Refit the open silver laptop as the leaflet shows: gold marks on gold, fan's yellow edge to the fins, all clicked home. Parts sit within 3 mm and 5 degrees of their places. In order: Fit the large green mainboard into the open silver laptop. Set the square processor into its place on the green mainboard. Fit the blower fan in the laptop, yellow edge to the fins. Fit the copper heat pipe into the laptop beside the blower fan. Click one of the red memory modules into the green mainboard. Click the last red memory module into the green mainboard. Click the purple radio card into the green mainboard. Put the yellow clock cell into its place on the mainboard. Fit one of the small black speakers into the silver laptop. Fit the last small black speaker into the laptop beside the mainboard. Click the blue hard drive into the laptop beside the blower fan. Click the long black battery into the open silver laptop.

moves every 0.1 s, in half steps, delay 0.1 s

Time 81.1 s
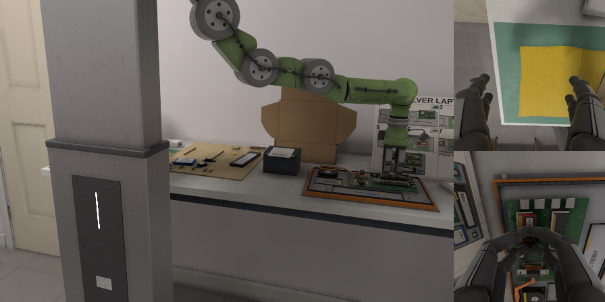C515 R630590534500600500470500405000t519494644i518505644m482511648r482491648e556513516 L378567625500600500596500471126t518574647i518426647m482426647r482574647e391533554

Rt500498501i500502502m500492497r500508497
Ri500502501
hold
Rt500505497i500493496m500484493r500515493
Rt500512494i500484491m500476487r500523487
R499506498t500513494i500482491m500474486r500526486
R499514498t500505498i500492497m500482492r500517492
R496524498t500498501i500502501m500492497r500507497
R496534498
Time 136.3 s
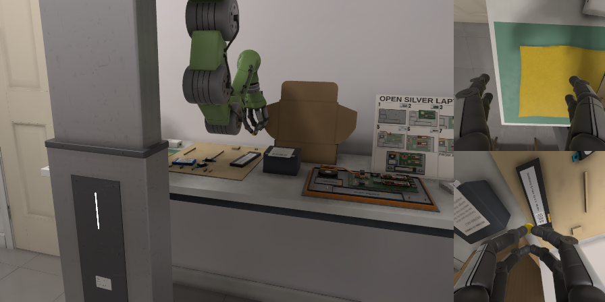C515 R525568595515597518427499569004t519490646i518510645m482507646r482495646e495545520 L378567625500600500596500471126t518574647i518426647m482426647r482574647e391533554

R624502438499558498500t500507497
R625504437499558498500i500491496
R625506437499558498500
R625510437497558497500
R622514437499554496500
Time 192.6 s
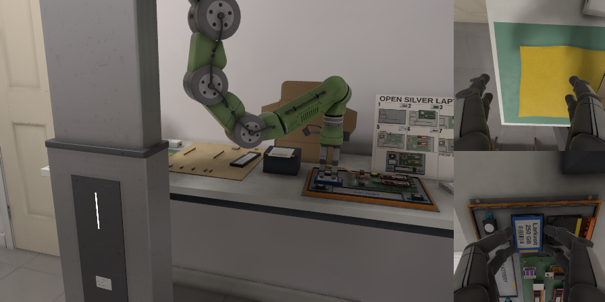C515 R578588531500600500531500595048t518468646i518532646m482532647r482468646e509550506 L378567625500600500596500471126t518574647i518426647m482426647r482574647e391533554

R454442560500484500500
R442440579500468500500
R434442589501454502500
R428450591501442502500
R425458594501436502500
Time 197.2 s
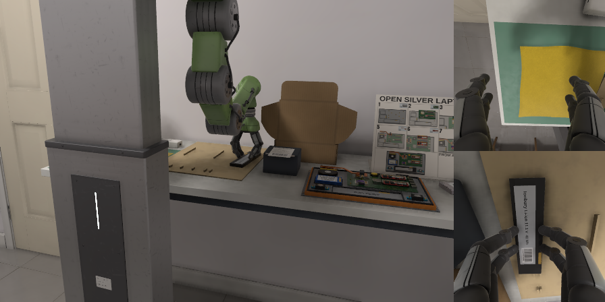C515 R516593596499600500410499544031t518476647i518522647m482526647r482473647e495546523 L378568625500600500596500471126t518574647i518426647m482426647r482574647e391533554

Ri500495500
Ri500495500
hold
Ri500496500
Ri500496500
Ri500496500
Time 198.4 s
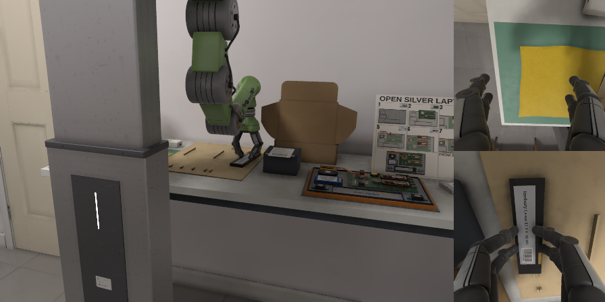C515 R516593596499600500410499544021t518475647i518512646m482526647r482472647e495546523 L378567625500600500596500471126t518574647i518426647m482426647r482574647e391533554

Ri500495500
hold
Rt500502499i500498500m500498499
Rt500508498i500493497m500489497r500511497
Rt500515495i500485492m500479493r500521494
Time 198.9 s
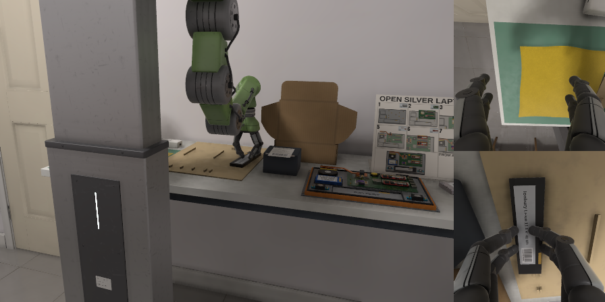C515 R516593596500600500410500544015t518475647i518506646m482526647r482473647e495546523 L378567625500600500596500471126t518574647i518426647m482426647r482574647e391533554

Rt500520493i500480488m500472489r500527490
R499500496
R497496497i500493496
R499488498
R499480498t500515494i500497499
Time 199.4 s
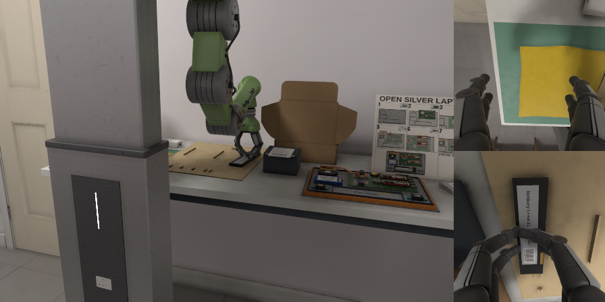C515 R517593596500600500410500544000t519480646i518490637m482529648r482476646e495546523 L378567625500600500596500471126t518574647i518426647m482426647r482574647e391533554

R500470497
R500468497
R500466497
R500472497
R500480500
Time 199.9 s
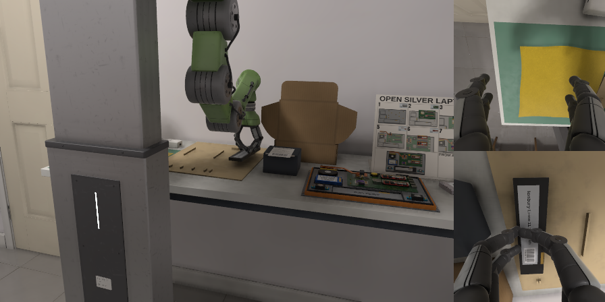C515 R516587595500600500410500544000t519480646i518491638m482530648r482477646e495543524 L378567625500600500596500471126t518574647i518426647m482426647r482574647e391533554

R500488500
R500492500
hold
hold
R500498497
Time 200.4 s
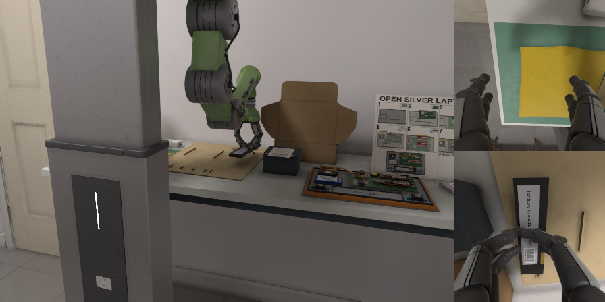C515 R516584596500600500410500544000t519480646i518491638m482530648r482477646e495542525 L378567625500600500596500471126t518574647i518426647m482426647r482574647e391533554

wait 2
R491478492500506500500
R480458483501512502500
R464442465501524502500
R461434446500536500500
R509436437500550500500
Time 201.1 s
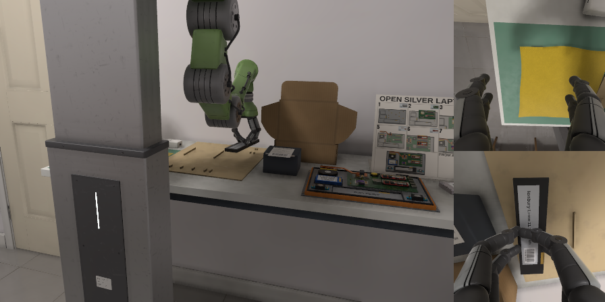C515 R512577592499600500415499552000t519480646i518491638m482530648r482477646e494540521 L378568625500600500596500471126t518574647i518426647m482426647r482574647e391533554

R568446438498560501500
R610462447498566501500
R625474452498570501500
R630484451500572500500
R626488444500572500500
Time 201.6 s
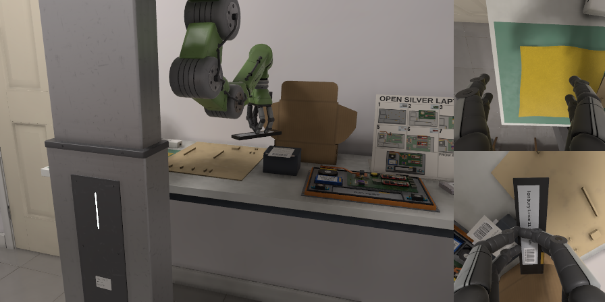C515 R526566579499600501448499585000t519480646i518491638m482530648r482477646e496531514 L378567625500600500596500471126t518574647i518426647m482426647r482574647e391533554

R618494432499570498500e534488497
R612500422499566498500e532490491
R606508411499560498500e528498486
R601516405499552498500e527502482
R594520401500536497500e526502481
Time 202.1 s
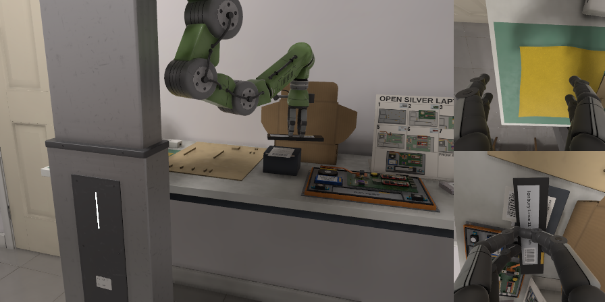C515 R559565560499600501511499599000t519480646i518491638m482530648r482477646e504529513 L378567625500600500596500471126t518574647i518426647m482426647r482574647e391533554

R587522396500520497500e527506479
R580526391499510498500e529508478
R576530389e531508478
R575530388
R572532388
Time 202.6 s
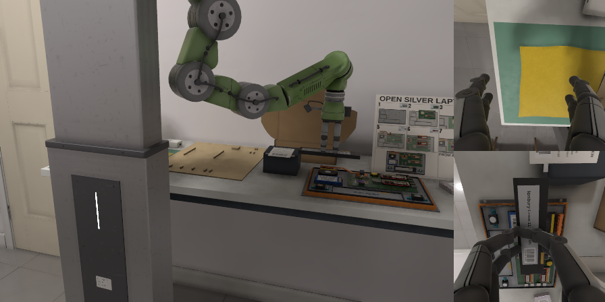C515 R581572534499600502530499596000t519480646i518491638m482530648r482477646e512530508 L378567625500600500596500471126t518574647i518426647m482426647r482574647e391533554

R567534394
R561536402
R548534421
R536534440
R521530463
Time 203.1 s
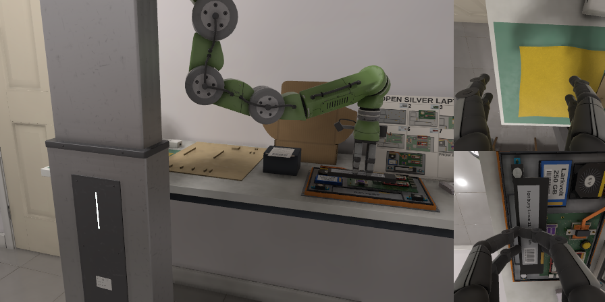C515 R598581509499600502530499596000t519480646i518491638m482530648r482477646e522532502 L378567625500600500596500471126t518574647i518426647m482426647r482574647e391533554

R508522482
R502510493
hold
hold
hold
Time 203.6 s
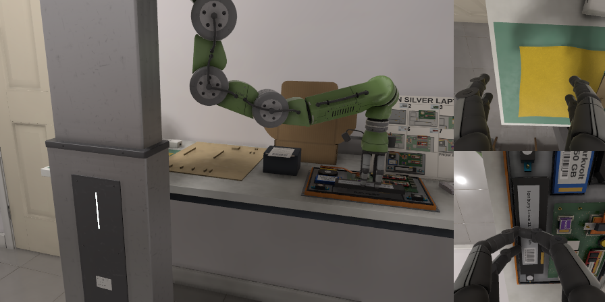C515 R601586504500600501530499596000t519480646i518491638m482530648r482477646e525534500 L378567625500600500596500471126t518574647i518426647m482426647r482574647e391533554

R499498498
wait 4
R496498498
R494500500
R493502498
R494504500
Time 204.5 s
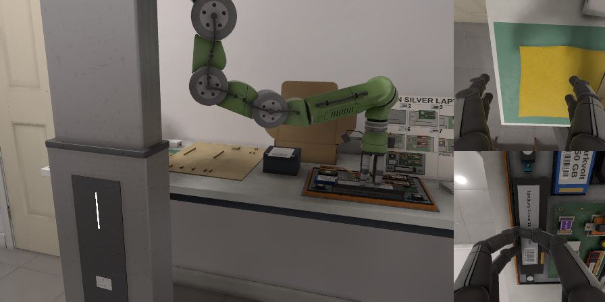C515 R600587504500600501530499596000t519480646i518491638m482530648r482477646e524534500 L378567625500600500596500471126t518574647i518426647m482426647r482574647e391533554

R496508498
R497510500
R499510498
R499506498
R499504498
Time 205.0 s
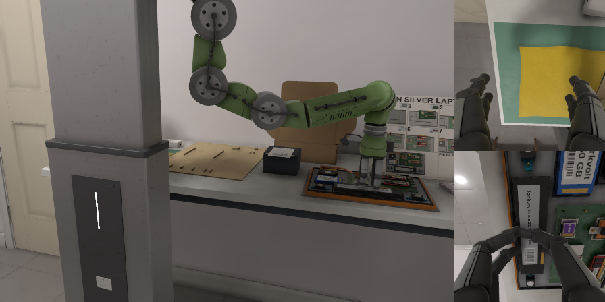C515 R600590504500600501529499596000t519480646i518491638m482530648r482477646e524535500 L378567625500600500596500471126t518574647i518426647m482426647r482574647e391533554

R497504500
hold
hold
R499500498500500500500
hold
hold
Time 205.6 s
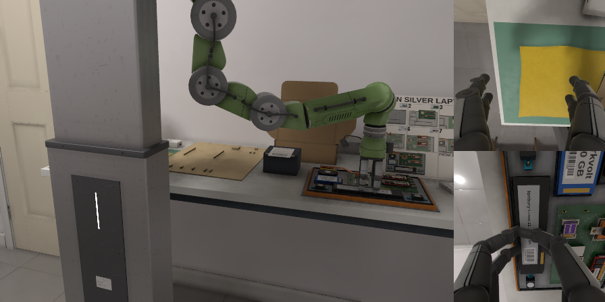C515 R600591504500600502530498595000t519480646i518491638m482530648r482477646e523536500 L378567625500600500596500471126t518574647i518426647m482426647r482574647e391533554

R499506498
R497512500
R497518500
R497526500
R499530498
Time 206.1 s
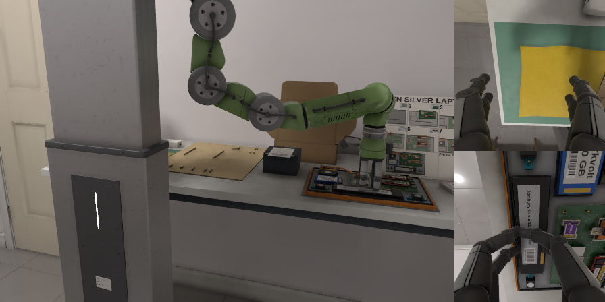C515 R600591504502600502530498596000t519480646i518491638m482530648r482477646e523537500 L377568625500600500596500471126t518574647i518426647m482426647r482574647e391533554

R500534500
R498536501
hold
hold
R500524500
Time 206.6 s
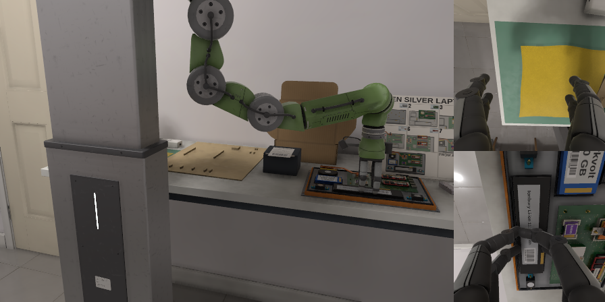C515 R600591504502600502529498596000t519481646i518491638m482530647r482477646e523537500 L377568625500600500596500471126t518574647i518426647m482426647r482574647e391533554

R500512500
R498504501
R497498500
R497496500
R499494498
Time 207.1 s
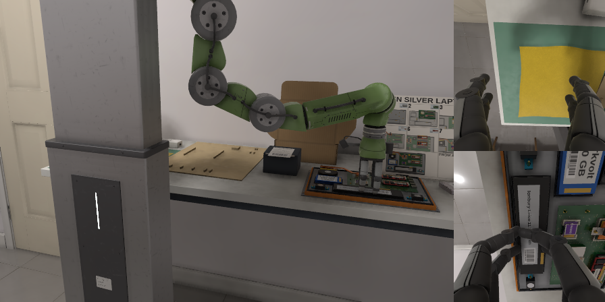C515 R600591504501600502529498596000t519480646i518491638m482530647r482477646e523537500 L378567625500600500596500471126t518574647i518426647m482426647r482574647e391533554

hold
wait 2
Rt500509497i500503502m500473493r500517495
R497492500t500485505i500533513m500500503r500492504
Rt500459505i500565513m500532503r500460504
R499492498t500445500i500574505m500545498r500450499
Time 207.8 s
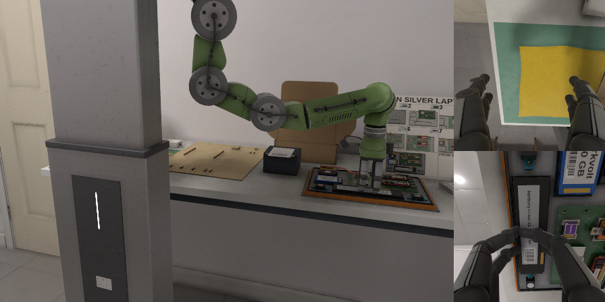C515 R600591504500600502529498596000t519480646i518497642m482529648r482477647e523536500 L378567625500600500596500471126t518574647i518426647m482426647r482574647e391533554

R496492498i500560496m500541495r500458496
R499490498i500536492m500521495
R499474498i500513496
R499456498i500502499
R497430500502506499500
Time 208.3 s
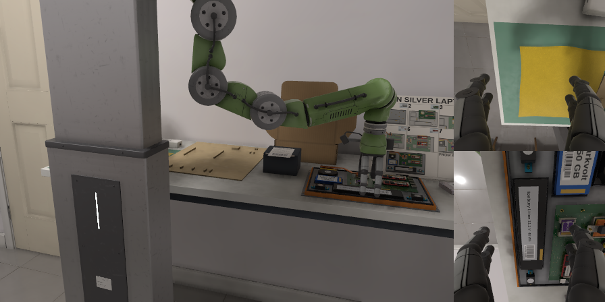C515 R600587504500600501530499595126t519426647i518575646m482574647r482427647e523535500 L378567625500600500596500471126t518574647i518426647m482426647r482574647e391533554

R495408504505512496500m500499500
R492392509506518492500t500501500
R489386520508524491500
R483392538508530491500e484456509 Le500502500
R477402559508532488500
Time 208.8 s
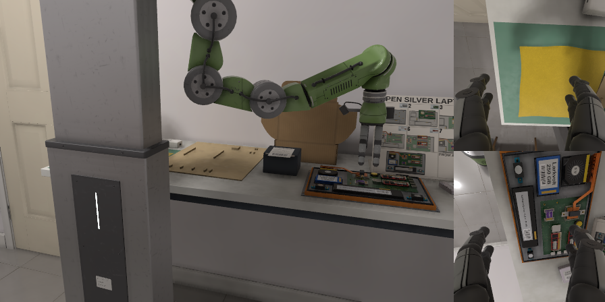C515 R599564506506600505541493591126t519426647i518574646m482573647r482426647e523527500 L378567625500600500596500471126t518574647i518426647m482426647r482574647e391533554

R470430581507532486500
R465458597507532486500
R464478602506530489500
R466492595505524490500e478520530
R471500580503518492500e480512525
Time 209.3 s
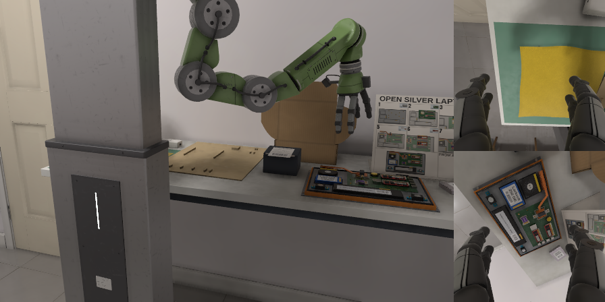C515 R592547528520598507564482575126t519426647i518574646m482574647r482426647e516525506 L378567625500600500596500471126t518574647i518426647m482426647r482574647e391533554

R476500563503512495500e486508520
R483498544503506497500e495504515
R489498528502504499500e498504510
R495500512e500502506
R498500501e500500503
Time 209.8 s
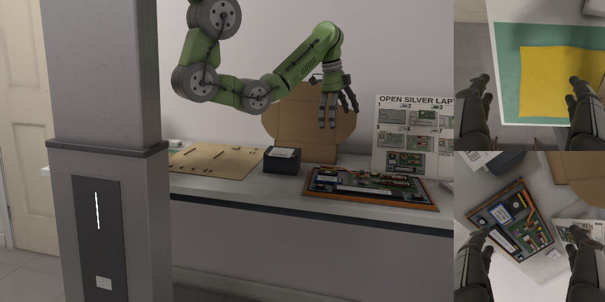C515 R587547544525597506570478567126t519426647i518574646m482574647r482426647e513527511 L378567625500600500596500471126t518574647i518426647m482426647r482574647e391533554

Re500500500
hold
hold
hold
hold
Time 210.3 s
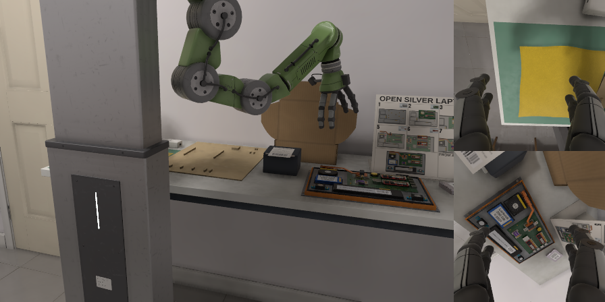C515 R587547544525597506571478567126t519426647i518574646m482574647r482426647e513528511 L378567625500600500596500471126t518574647i518426647m482426647r482574647e391533554

hold
hold
hold
hold
hold
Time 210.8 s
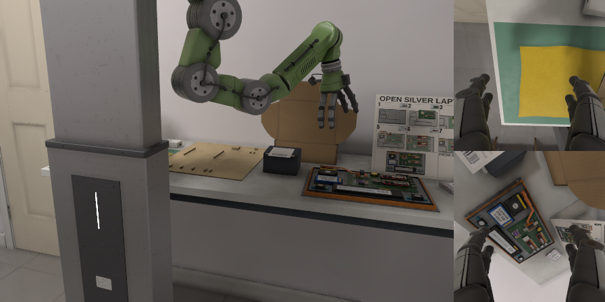C515 R587547544525597506571478567126t519426647i518574646m482574647r482426647e513528511 L378567625500600500596500471126t518574647i518426647m482426647r482574647e391533554

done
